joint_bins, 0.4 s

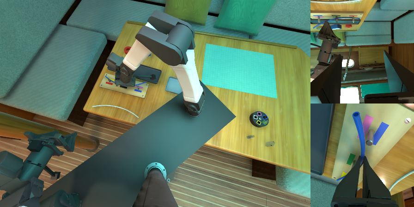R joints 26 26 125 9 89 -28, 389 -161 49, 30 16 -94, -79 60 -15, 5. L joints 5 -49 170 -1 57 -15, 284 194 191, 67 -62 -42, 66 75 -5, 75. Camera -1 -34 760, 29 -22 -93, -60 -80 0

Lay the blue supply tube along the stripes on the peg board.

107 127 159 76 87 118 9 128 128 128 128 128 128 255
